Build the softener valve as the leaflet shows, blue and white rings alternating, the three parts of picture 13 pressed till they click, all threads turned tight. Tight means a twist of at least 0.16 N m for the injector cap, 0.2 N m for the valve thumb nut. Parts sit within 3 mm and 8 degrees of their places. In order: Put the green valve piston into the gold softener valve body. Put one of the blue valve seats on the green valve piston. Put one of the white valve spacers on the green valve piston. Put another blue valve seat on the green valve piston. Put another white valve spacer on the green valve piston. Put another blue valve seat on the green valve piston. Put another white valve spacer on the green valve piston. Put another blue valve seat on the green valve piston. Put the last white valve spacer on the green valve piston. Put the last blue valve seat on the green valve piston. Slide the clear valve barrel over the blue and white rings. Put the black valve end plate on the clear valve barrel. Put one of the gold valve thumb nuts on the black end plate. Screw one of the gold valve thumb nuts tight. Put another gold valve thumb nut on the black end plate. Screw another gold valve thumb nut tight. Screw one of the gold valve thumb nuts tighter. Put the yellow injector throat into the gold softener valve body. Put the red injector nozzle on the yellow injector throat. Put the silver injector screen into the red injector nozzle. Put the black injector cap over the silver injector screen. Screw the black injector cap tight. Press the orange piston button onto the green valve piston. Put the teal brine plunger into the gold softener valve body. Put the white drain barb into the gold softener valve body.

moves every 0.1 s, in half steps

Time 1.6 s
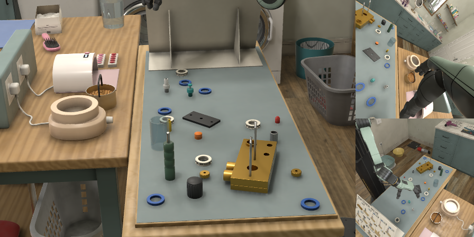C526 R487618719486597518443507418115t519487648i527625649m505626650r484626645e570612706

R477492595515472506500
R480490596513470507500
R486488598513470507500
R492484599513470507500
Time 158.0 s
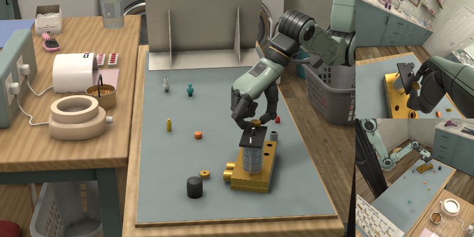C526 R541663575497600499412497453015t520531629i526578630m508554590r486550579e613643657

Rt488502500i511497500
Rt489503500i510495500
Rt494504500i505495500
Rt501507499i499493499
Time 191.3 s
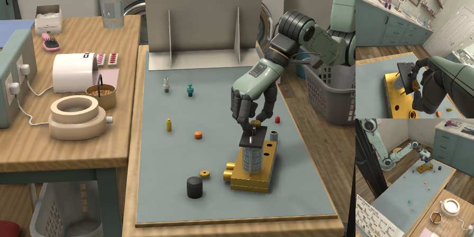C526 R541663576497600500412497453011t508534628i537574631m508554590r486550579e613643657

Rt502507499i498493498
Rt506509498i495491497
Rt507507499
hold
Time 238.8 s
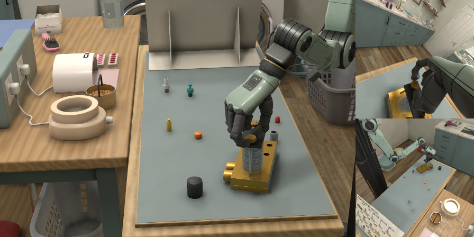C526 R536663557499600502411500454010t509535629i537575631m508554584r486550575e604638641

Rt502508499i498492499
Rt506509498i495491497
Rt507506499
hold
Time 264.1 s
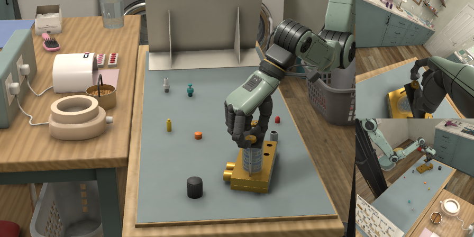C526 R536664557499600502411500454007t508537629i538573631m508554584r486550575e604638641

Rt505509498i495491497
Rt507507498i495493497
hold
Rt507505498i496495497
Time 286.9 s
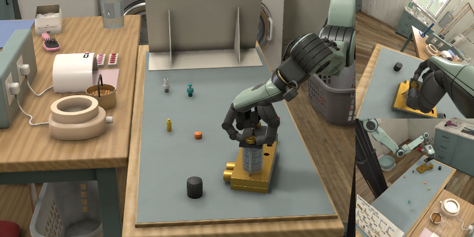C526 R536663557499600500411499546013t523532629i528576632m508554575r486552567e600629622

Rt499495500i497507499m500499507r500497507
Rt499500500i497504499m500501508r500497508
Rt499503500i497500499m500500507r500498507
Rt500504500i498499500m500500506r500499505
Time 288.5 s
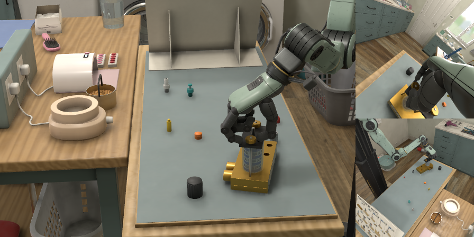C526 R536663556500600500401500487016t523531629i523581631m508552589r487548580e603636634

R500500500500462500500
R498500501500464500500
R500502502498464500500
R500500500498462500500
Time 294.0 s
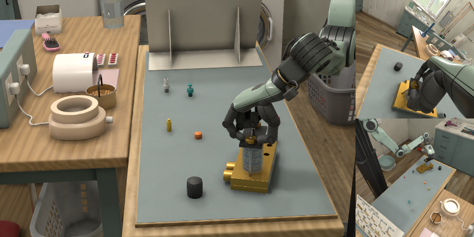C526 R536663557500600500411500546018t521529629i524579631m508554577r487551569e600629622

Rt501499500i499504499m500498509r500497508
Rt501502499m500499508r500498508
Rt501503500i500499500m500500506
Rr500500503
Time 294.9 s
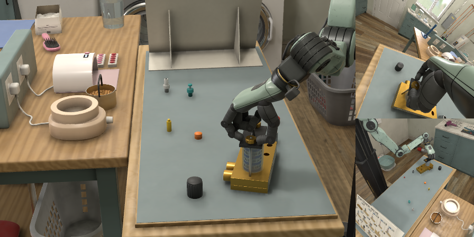C526 R536663556500600500408500539016t523532629i523581631m508552589r487549579e600630623

R498500500500464500500
R498498500500462500500
R500500500500462500500
R500500500500462500500
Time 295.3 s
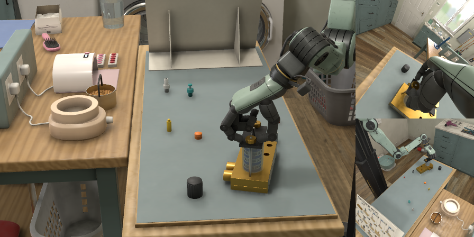C526 R536663556500600501401500511016t523532629i523581631m508552589r487549579e602633629

R498500500498462500500
R498500500498462500500
R498500500498464501500
R500500500500464500500
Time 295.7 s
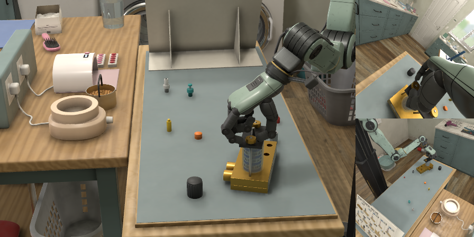C526 R536663556500600500402500482016t523531629i523581631m508552589r487549579e604636636

R500500502500462500500
R498500500498462500500
R498500500498464500500
R498500500500464500500
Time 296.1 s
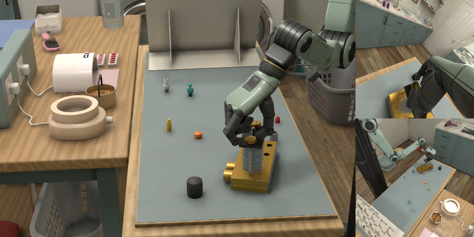C526 R535663556500600500411500454016t523531629i523581631m508552589r487549579e604638641

R498500501500476500500
R500500500498492500500
R500500500t499501499
hold
hold
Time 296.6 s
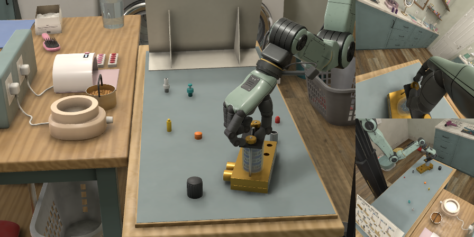C526 R535663556500600500415500447016t522531629i523581631m508552589r487549579e603638642

R500500500500504500500i500498500
R500500500500508500500i500495500
R500500500500506500500t501500500i500495500
R500500500500504500500i501495500
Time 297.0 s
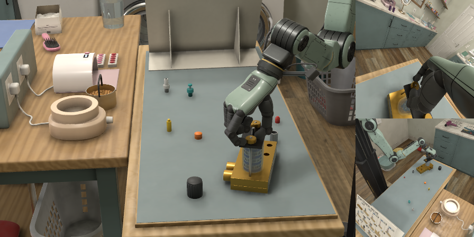C526 R535663556500600500413500451014t522532628i523578631m508552589r487549579e603638642

R500500500500504500500i500495500
R500498500500506500500i501495500
R500498500500512500500i501495500
R500500500500518500500t500504499i501497498
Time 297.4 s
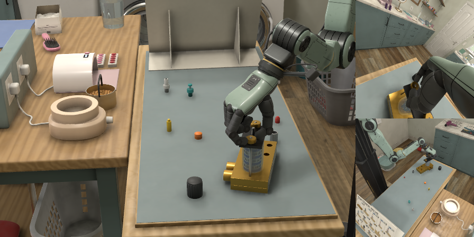C526 R535663556500600499411500454012t523531629i524573631m508552589r487549579e604638641

R502500500500528500500t501511496i502491494m500500497r500500497
R502500500502534500500t502517493i503486491m500500496r500500496
R500500500502536500500t502517492i503483490m500500496
R500500500500536500500t503518492i503481489m500500496r500500497
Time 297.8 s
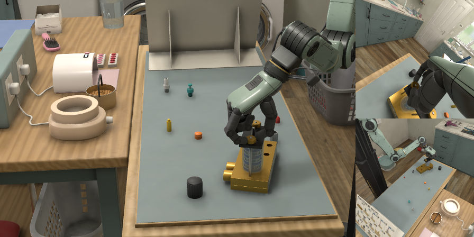C526 R536663556500600500402500479009t521535629i526573631m508552585r487549576e604637637

R500500500500522500500m500500496r500500497
Ri504481489m500500496r500500497
Rm500500496r500501497
R498502501500502500500
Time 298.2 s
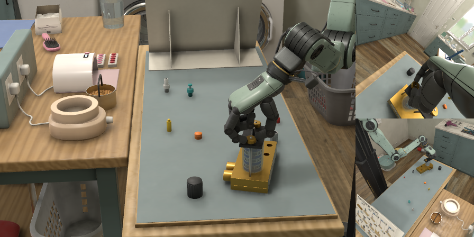C526 R536663556500600500401500488008t519535629i524573631m508552581r487549573e604636636

Rt506517492m500500497r500501497
hold
Rm500501498r500501497
hold
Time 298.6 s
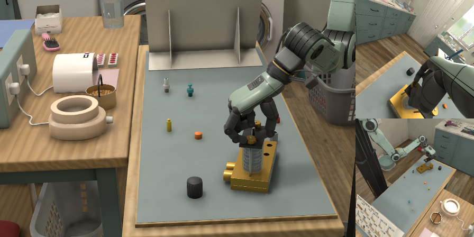C526 R536663556500600499401499488008t520535629i524573631m508552577r487550569e604636636

R500502502500508500500
R499502504500524500500
R499502504500536498500
R501502504500540498500
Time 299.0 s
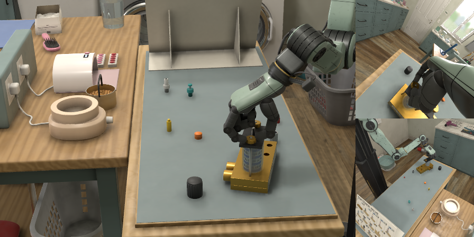C526 R536663556500600499400500503009t519535629i525573631m508553577r487551568e603635632

R501502504500532500500
R501502502502516500500
Rt507517491m500501499r500501500
hold
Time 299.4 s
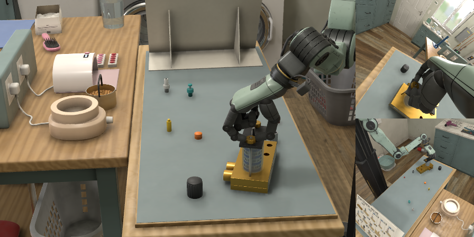C526 R536663557499600500401500517009t519536629i525573631m508554576r487551568e602633629

hold
R500502502500518500500
R502502500500534500500
R502502500500540498500
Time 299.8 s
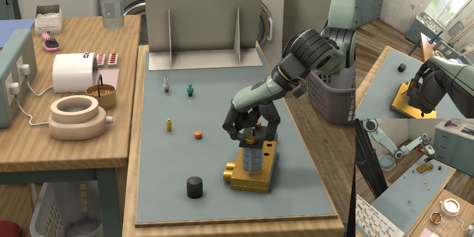C526 R536663556499600500405499533009t520536629i525574631m508554576r487552568e602632626

R502502500500536498500t508517492i503481490
R502502500500522500500
hold
Ri500480488
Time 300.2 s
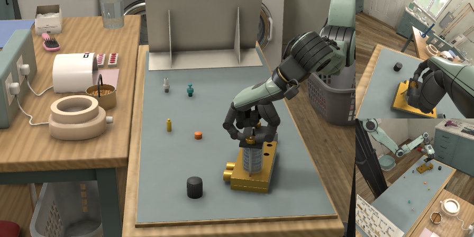C526 R536663557499600500411499545009t521536629i528573632m508554576r487552568e600630622

R499502496500502498500
hold
Rt509517492i503481489
R500500500500500500500
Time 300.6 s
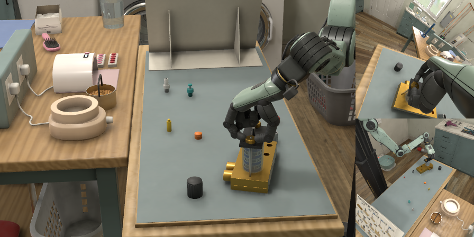C526 R536663556500600500411500545009t520536629i524574632m508554576r487552568e600629622

hold
hold
R500500500
R500500500500500500500
hold
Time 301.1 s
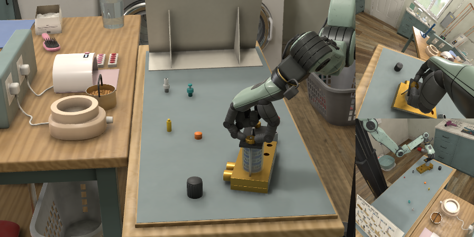C526 R536663557500600500410500544009t522536629i524573632m508554576r487552568e600630622

hold
hold
Rt506516493i503482489
Rt503508497i501491496
Rt500499500i501500500
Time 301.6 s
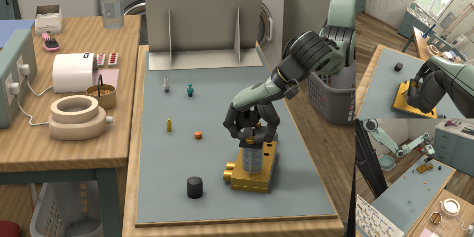C526 R536663557500600500410500544010t522535629i524574632m508554576r487552568e600630622

Ri501500500
Rt500499500i500501500
Rt501499500i500501500
Rt501498500i500502500
Rt500494500i499506499m500500501r500499501
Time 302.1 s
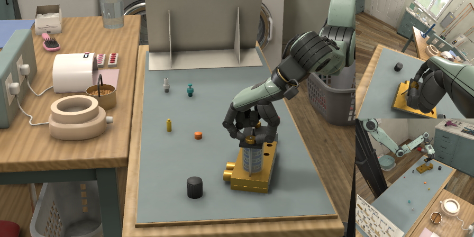C526 R536663557500600500410500544013t522533629i524576632m508554576r487552568e600629622

Rt500493501i498507498m500499506r500498506
Rt500497500i499504499m500498509r500497508
Rt500501499m500498509r500498508
Rt500503499m500500507r500499506
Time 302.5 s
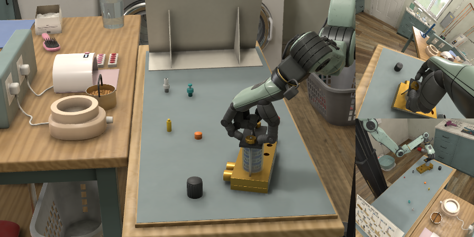C526 R536663557500600500410500544019t522529629i523582631m508552586r487548577e600629622

Rt500503499i500500499
Rt500502500m500501503
Rr500500501
Rt500499500i499501500
R500490502
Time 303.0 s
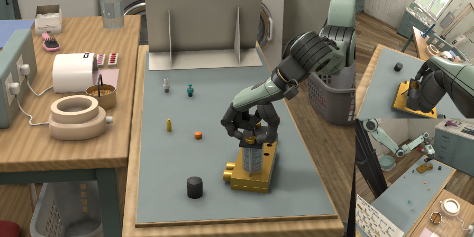C526 R536663557500600500410500544018t522531629i523582630m508553589r487548580e600629622

R501474504500498500500i500501500
R504470509500486500500
R506480518500474500500
R507490522500468500500
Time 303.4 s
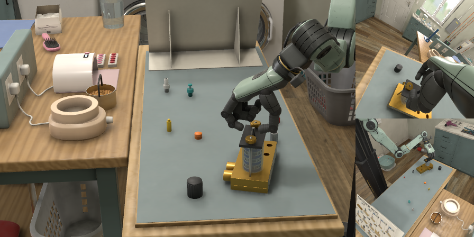C526 R537657559500600500405500532019t522530628i523583630m508553589r487548580e601631625

R504496524500468500500
R502498523500468500500
R504498524500466500500
R506498526500466500500
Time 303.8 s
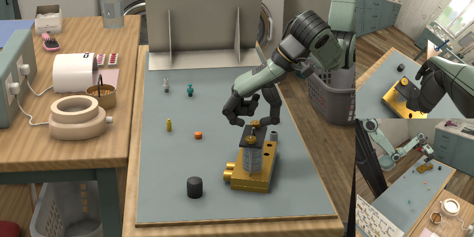C526 R538657565500600500400500506019t522530628i523583630m508553589r487548580e604636635

R506500526500468500500
R506502526500468500500
R506502526500466500500
R506504524500466500500
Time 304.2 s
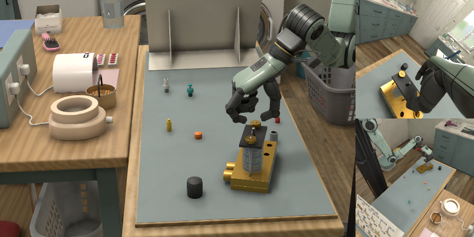C526 R539657570500600500402500480019t522530628i523583630m508553589r487548580e607640645

R506506524500468500500
R506508524500468498500
R504512524500468498500
R502512517500478500500
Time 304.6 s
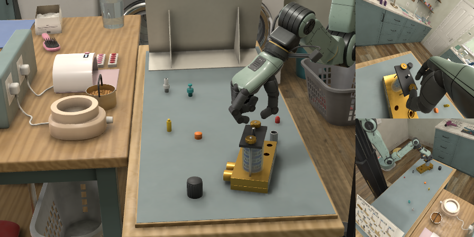C526 R541659576500600501410500457019t522530628i523583630m508553589r487548580e610642653

hold
R502500500498498500500
R500500498
hold
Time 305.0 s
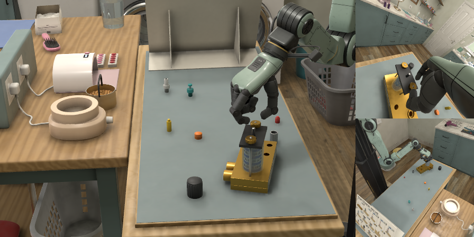C526 R541660576500600500411500455019t522530628i523583630m508553589r487548580e611642655

hold
hold
R498502500502498500500
R498508500
R500514500
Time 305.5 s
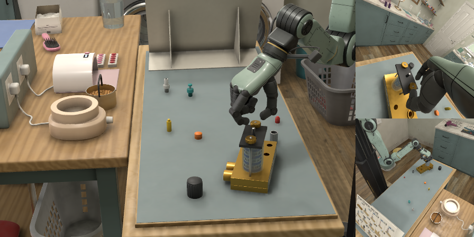C526 R541660576500600501411500454019t522530628i523583630m508553589r487548580e611642655

R500516502
R500514502
R500510500
hold
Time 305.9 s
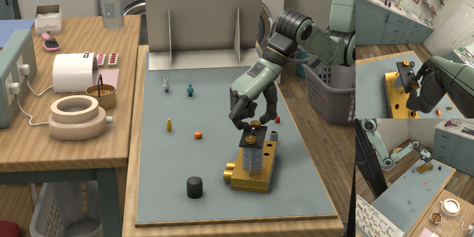C526 R540663576500600501411500454019t522530628i523583630m508553589r487548580e612642656

hold
hold
Rt500503500i500496500
Rt500505500i500495500
hold
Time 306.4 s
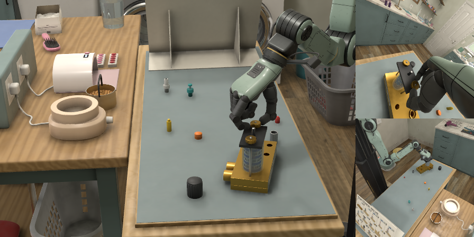C526 R541663576500600501411500454015t522532629i523579630m508553589r487548580e612642656

Rt500498500i500495500
Ri500495500
Ri500495500
Ri500495500
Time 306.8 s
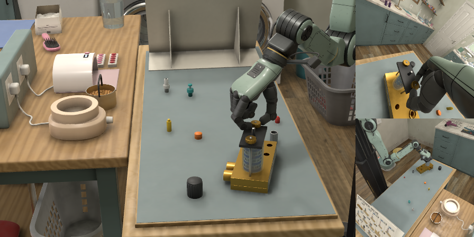C526 R540663576500600501411500454014t522531629i524574631m508553589r487548580e612642656

Rt500501500i500499500
Rt501504499i501498498m500499498r500501498
Rt501507498i501495497m500499496r500500496
Rt501507498i501493497
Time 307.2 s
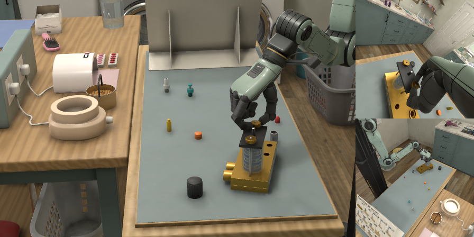C526 R540664576500600501411500454010t523533628i524573630m508552587r487549577e612642656

Rm500500496r500500497
Rt500507498i502491497m500500496r500500497
Rm500500496r500500497
Rt500506497m500500496r500501497
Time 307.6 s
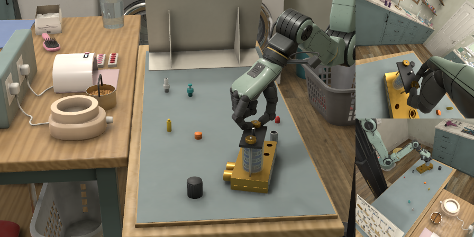C526 R541663576500600500411500454009t523535629i524573631m508552582r487548573e612642656

Ri501491496m500500496r500501497
hold
Rm500501497r500501497
hold
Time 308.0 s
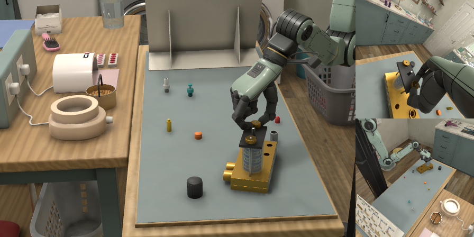C526 R541663576500600500411500454009t523535629i524573631m508553577r487550569e612642656

hold
Rm500501499r500502498
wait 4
Rt501508497i501493497m500500501r500500501
Rt500500499i500502499m500500502r500499502
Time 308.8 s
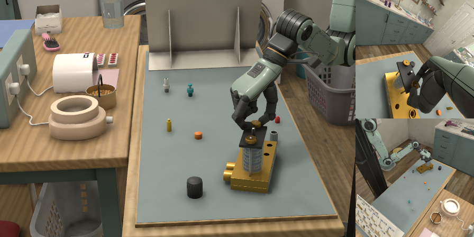C526 R541663576500600500411500454010t523535629i524573631m508554576r487552567e612642656

Rt500497500i501505500m500500503r500499503
Rt496498500i504504500m500500503
Rt491500500i509500500m500500503r500500502
Rt487502500i512496500r500500502
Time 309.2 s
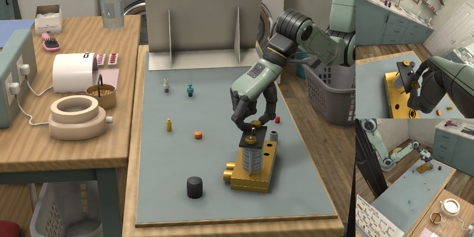C526 R541663576500600501411500454014t519533629i529577631m508554580r487551570e612642656

Rt488504500i510495500m500500502
Rt495506500i504494500r500500502
Rt502509499i497491498m500500502
Rt507511497i494489496
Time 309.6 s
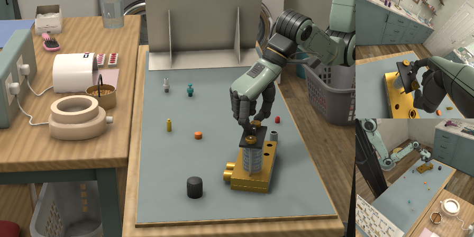C526 R540663576500600501411500454004t508538629i537570631m508554582r487551573e612642656

Rt508508498i494491497
Rt508507498i495493497r500499501
Rt509507497i495493496m500500501
Ri495493496
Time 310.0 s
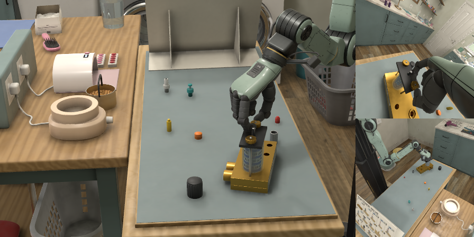C526 R540663576500600500411500454004t511539630i535569631m508554583r487550574e612642656

Rt510507496i494493495
Rt511507496i494494495
Rt512508496i495493496
Rt511508496i496492496
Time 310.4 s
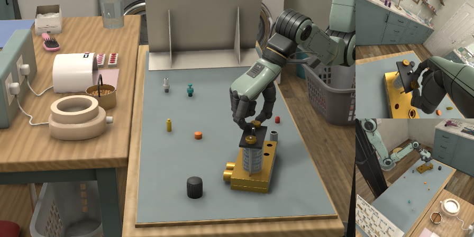C526 R540663576500600500411500454007t515537630i528572631m508554584r487550574e612642656

Rt510509496i497492496
Rt506509496
Rt505505497i500496497
Rt504499498i500502499
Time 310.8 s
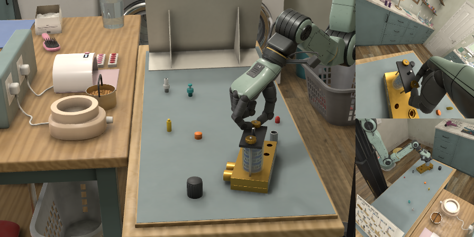C526 R540664576500600500411500454009t519536630i524573631m508554584r487550574e612642656

Rt504497499i500505500
hold
hold
hold
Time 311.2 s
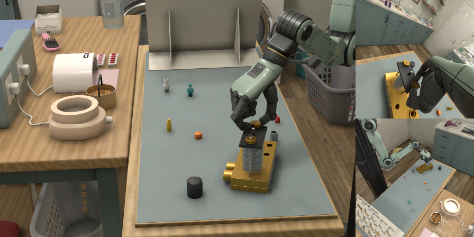C526 R541663576500600500411500454014t523533629i524578631m508554584r487550574e612642656

hold
hold
Rt499500500i499502500m500499504r500499503
Rm500499505r500499506
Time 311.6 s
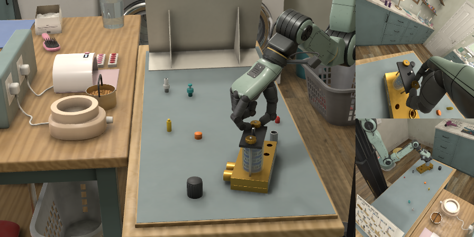C526 R541663576500600501411500454014t523532629i524578631m508553585r487550574e612642656

Ri500498500m500499505r500499505
R500500500500502500500i501494500r500499503
R498500500498506500500
R498500500498508500500i501494500
